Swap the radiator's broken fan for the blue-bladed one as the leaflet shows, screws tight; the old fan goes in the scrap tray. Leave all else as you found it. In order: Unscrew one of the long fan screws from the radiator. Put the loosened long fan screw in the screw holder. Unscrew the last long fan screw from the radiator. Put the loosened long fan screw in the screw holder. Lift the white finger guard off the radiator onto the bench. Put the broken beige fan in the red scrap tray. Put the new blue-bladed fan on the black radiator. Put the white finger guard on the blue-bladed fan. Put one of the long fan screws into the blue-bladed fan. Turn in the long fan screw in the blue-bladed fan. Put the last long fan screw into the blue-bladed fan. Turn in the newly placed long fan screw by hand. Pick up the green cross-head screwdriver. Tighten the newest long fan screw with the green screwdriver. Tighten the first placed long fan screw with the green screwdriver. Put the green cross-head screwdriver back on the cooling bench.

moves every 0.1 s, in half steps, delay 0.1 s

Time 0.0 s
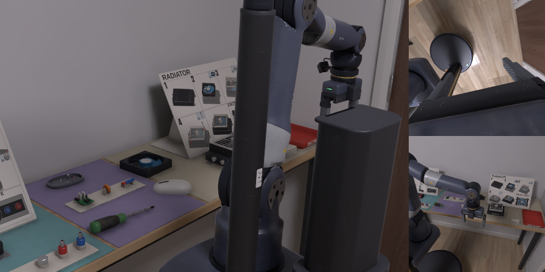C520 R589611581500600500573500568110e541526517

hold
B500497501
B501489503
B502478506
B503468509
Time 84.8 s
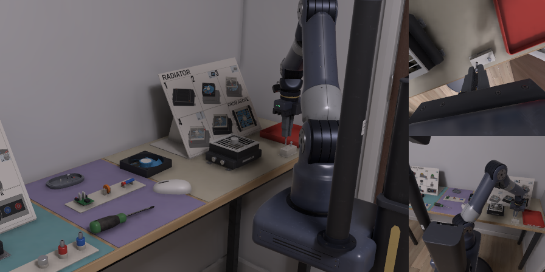C520 R575653684500600500574500568008e578540620

R502508497
R499508497
R499508497
R501508498
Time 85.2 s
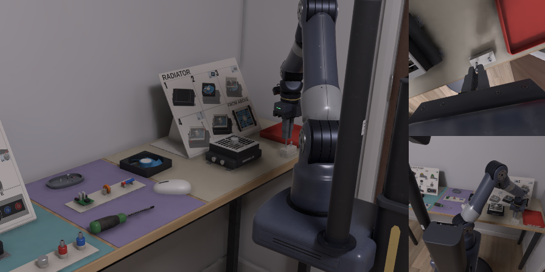C520 R575655684500600500574500568008e578541620

R501510498
R501510498
R500510500
R500510500
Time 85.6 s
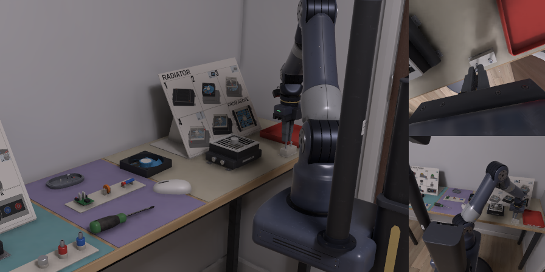C520 R575658684500600500574500568008e578542622

R498510499
R499510497
R501510498
R501510498
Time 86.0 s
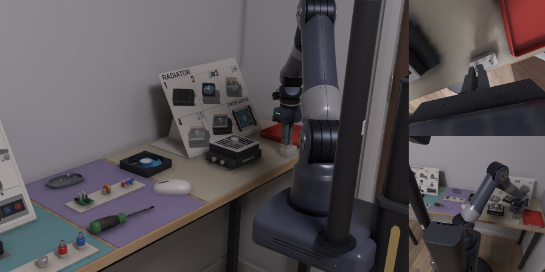C520 R575660684500600500574500568008e578543623

R501510498
R500510500
R501498498
hold
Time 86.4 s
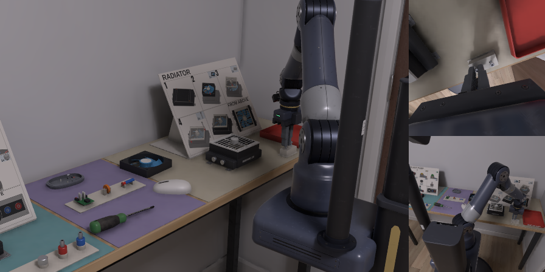C520 R575662684500600500574500568008e578544624

hold
R500500500
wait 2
R498498499500500500510
hold
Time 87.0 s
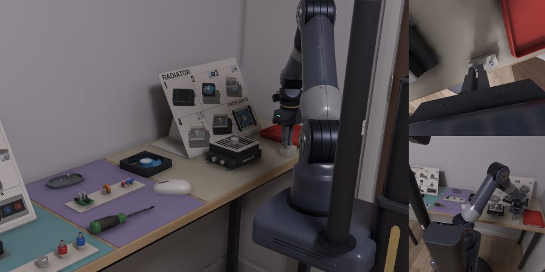C520 R575662684500600500574500568008e578544624

hold
hold
R501500498
hold
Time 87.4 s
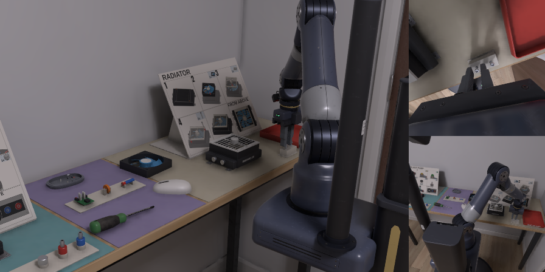C520 R575661684500600500574500568018e578544624

hold
hold
R500498500
R500490500
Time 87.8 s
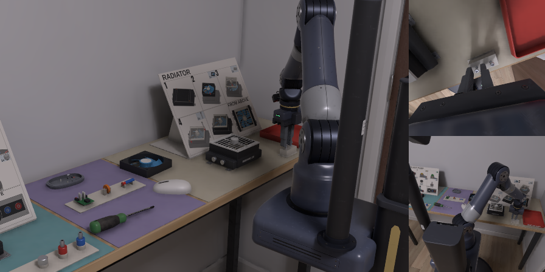C520 R575662684500600500574500568018e578544624

R497476498500496500522
R483450494500478500500
R464430486500456500500
R437440476500446500500
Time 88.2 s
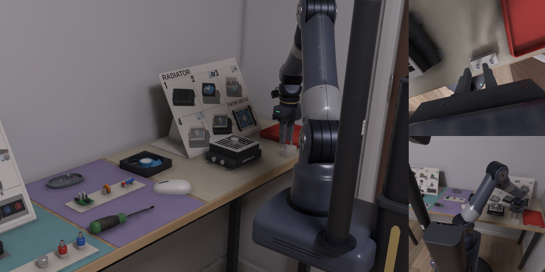C520 R574656683500600500569500572032e577541621

R417464471500446500500
R407484467499450502500
R407494467499454502500
R407498467500456500500
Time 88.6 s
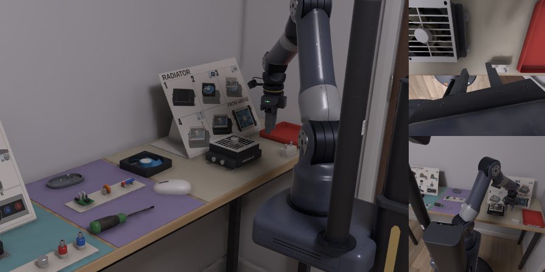C520 R557647678500600500536500593040e571537613

R404500468500458500500
R404500468499458502500
R415502470499460502500
R446506480499474502500
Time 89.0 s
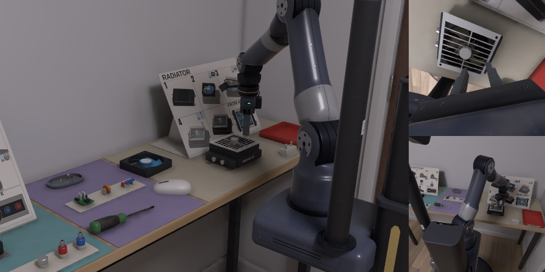C520 R537647671500600500504500600040e562536610

R481512493
hold
R503502499
R503500499
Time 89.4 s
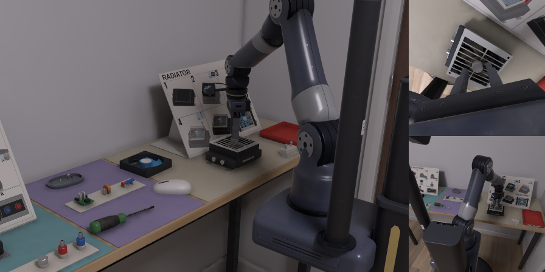C520 R529649668500600499492501600040e559537610

hold
hold
R502502501
R502504501
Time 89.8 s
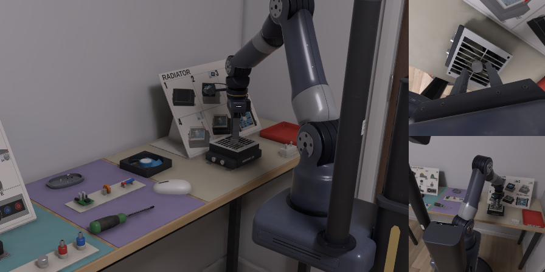C520 R529649668500600499492501600040e559537610

R502504501
R503504499
R503506499
R501508498
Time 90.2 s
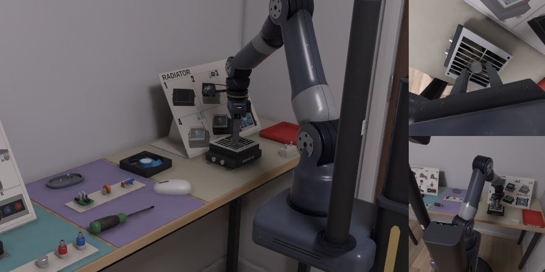C520 R530650669500600499492501600040e559538611

R501510498
R501510498
R500508500
R500508500
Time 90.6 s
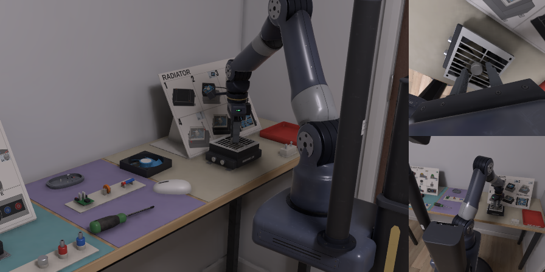C520 R530653669500600499492501600040e558539612

hold
hold
hold
R501500498503500499494
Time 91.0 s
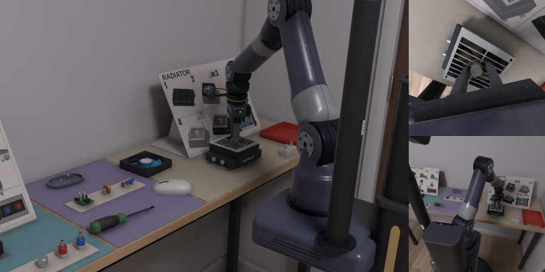C520 R530653669500600499492501600040e558539613

hold
R501498498500500500494
hold
R500498500500500500494
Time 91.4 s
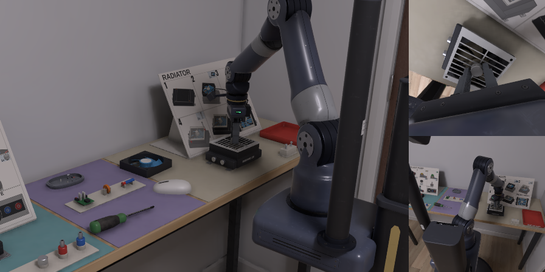C520 R530653669500600500492500600028e558539612

hold
R500500500500500500494
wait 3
R501490498
R503480499
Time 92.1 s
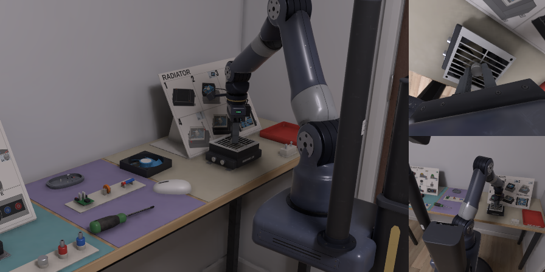C520 R530653669500600500492500600025e558539612

R503474499
R497476493
R474480467
R450482437
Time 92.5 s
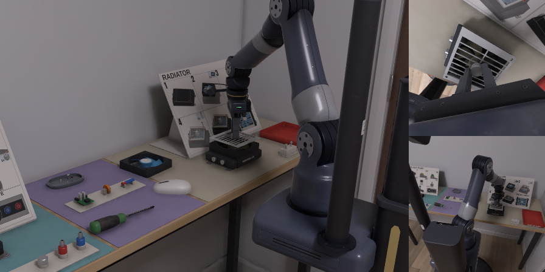C520 R529649668500600500493500600025e559537610

R439488421
R437494417
R437498417
R437500420
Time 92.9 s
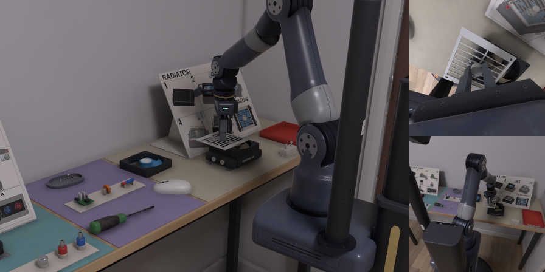C520 R517647653500600500492500600025e555534601

R438512423
R443526429
R467558455
R487584483
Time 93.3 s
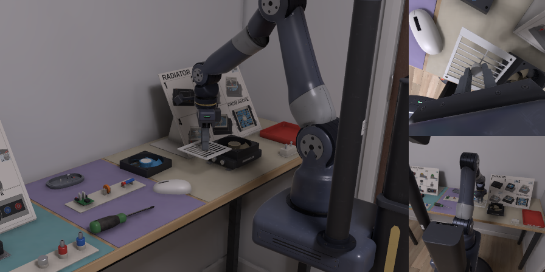C520 R503649636500600500492500600025e549534595

R499580497
R503556499
R503528499
hold
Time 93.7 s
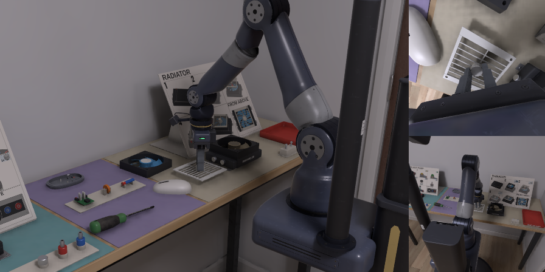C520 R502665634500600500492500600025e541540601

hold
hold
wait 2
R502500501
R502502501
